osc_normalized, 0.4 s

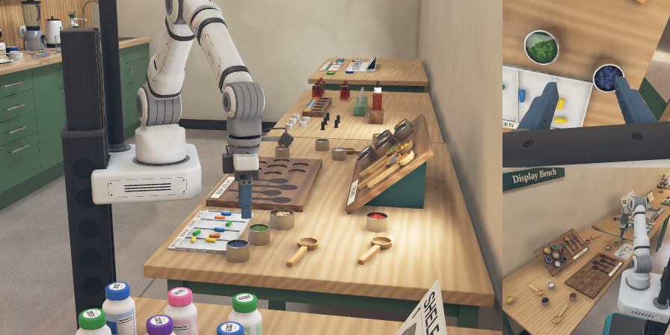R 227 -583 102, 0 0 -100, -5 -100 0, 62. Base. Camera 57 -1883 541, 13 96 -26, 99 -14 -1

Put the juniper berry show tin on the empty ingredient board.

[-0.100, -0.181, -0.173, -0.008, 0.001, -0.010, -0.12, 0.000, 0.000, 0.000]
